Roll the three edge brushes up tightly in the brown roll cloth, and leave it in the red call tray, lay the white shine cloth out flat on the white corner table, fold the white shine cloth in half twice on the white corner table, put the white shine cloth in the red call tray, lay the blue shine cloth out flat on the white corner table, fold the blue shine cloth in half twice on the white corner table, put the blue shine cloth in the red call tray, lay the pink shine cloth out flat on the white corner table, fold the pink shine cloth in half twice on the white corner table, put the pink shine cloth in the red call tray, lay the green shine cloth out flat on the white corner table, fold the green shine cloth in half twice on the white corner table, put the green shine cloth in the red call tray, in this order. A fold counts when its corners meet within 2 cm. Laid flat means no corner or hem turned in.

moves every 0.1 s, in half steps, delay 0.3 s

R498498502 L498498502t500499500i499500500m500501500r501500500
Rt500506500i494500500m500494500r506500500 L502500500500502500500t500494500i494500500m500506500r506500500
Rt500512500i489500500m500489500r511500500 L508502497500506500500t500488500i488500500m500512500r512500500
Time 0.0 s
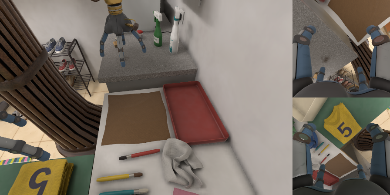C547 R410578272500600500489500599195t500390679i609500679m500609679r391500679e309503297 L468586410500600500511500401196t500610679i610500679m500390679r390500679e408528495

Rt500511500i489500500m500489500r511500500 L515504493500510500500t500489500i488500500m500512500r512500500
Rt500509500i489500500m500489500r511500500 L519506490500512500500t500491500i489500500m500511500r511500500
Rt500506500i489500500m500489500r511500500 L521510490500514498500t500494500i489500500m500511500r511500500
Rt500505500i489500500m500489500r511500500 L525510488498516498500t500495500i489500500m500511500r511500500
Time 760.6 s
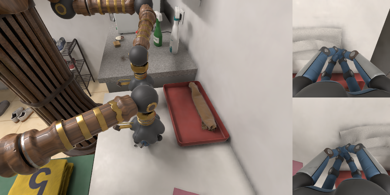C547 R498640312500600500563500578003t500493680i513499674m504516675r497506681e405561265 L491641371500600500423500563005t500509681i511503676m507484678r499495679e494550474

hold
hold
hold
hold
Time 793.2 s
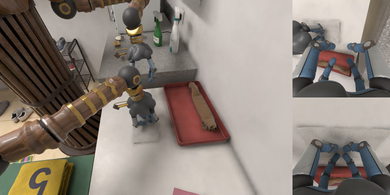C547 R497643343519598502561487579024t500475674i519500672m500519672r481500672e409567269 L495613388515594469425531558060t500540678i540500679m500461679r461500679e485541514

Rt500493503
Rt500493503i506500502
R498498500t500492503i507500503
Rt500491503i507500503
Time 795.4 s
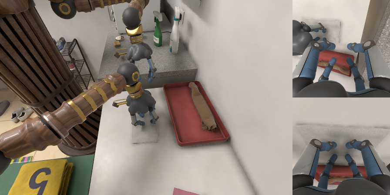C547 R497642344519598499562488578046t500467679i532501678m500533678r467500679e411567270 L495613388515594469425531558060t500540678i540500679m500461679r461500679e485541514

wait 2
R498508498i503499501r501500499
R496510498t500505498i494499498m500493497r508500497
R496510498t500511495i484499493m500483492r518500492
R496510500t500517492i476499488m500474487r526500487
R494506500t500514493i479499489m500478488r522500488
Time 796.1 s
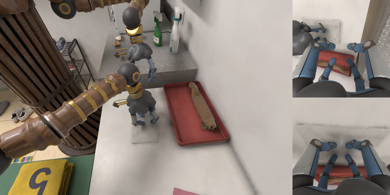C547 R497642344519598499562489578045t500468678i531501677m500533678r468500678e411567270 L495613388515594469425531558060t500540678i540500679m500461679r461500679e485541514

Rt500509496i487500493m500487493r513500493
Rt500505499i493500498m500493498r506501498
R496498500r506501498
R494500500t500503500i495500499m500495499r504501499
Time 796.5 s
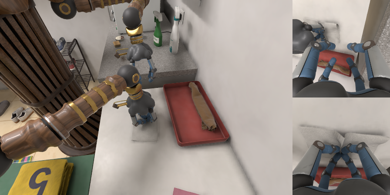C547 R496644344520598499562489578007t500484670i511500668m500510668r490499668e410567270 L495613388515594469425531558060t500540678i540500679m500461679r461500679e485541514

Rt500499502i501500502m500501502r498501503
R496500500t500497502i503500503m500504503r495501504
Rt500498502r496502503
R496500498t500501500i498500499m500498499r501501500
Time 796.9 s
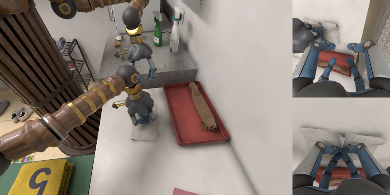C547 R495644344520598499562488578007t500484672i512500670m500511670r491499669e410568269 L495613388515594469425531558060t500540678i540500679m500461679r461500679e485541514

R494500498t500503499i494500497m500494497r506501497
Rt500505498i491500495m500491495r509500495
R496500500t500499501i499500500m500499500r500501500
R494500500t500498502i500499501m499501501r499501501
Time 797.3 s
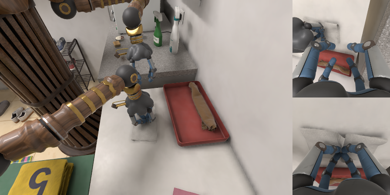C547 R495644344520598499562489578008t500485673i513500672m500512672r489499672e409568269 L495613388515594469425531558060t500540678i540500679m500461679r461500679e485541514

Rm499501501
R494502500t500501500i496499498m500497499r503500499
Rt500503499i493500496m500493497r507500497
R494502498t500505498i490499495m500490495r509500495
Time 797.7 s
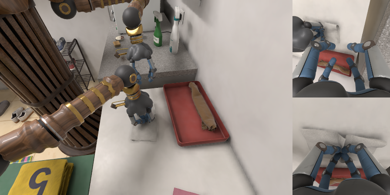C547 R494644344520598499562488578008t500485674i513500673m500513673r488500672e409568269 L495613388515594469425531558060t500540678i540500679m500461679r461500679e485541514

R494500498t500507497i488499493m500488493r512501493
R494498500t500509495i485499491m499486491r514501491
R494498500t500510495i484499490m499485491r515501491
R496498500
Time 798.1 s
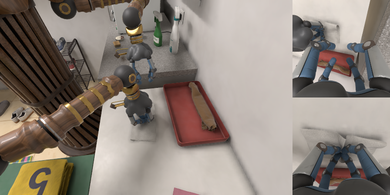C547 R493644344520598499562488578004t500487673i512501673m501510672r490499672e408568268 L495613388515594469425531558060t500540678i540500679m500461679r461500679e485541514

R498496500t500505498i490499495m500492496r506501497
Rt500503499i493498497m500495497r504501498
Rt500500501i497498499m500498499r500501500
Rt500501500i496499498r501501500
